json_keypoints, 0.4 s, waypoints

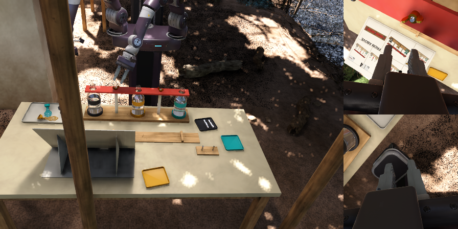R 324 -435 243, 0 0 -100, -59 -81 0, 24. L 481 -157 261, 46 -38 -80, 4 91 -41, 30. Base. Camera 1772 -53 1071, -77 13 -62, 8 99 10
{"right": {"points": [323.8, -435.4, 363.1, 336.7, -417.4, 243.2, 311.0, -452.9, 243.1]}, "left": {"points": [426.4, -110.9, 357.6, 482.4, -133.9, 251.0, 480.6, -179.2, 271.5]}, "base": [0.0, 0.0, 0.000]}

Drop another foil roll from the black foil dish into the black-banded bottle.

{"right": {"points": [324.1, -435.4, 363.1, 337.0, -417.5, 243.1, 311.3, -453.0, 243.0]}, "left": {"points": [447.0, -45.5, 357.2, 488.6, -57.7, 242.6, 509.7, -96.7, 265.2]}, "base": [-0.1, 0.0, 0.000]}
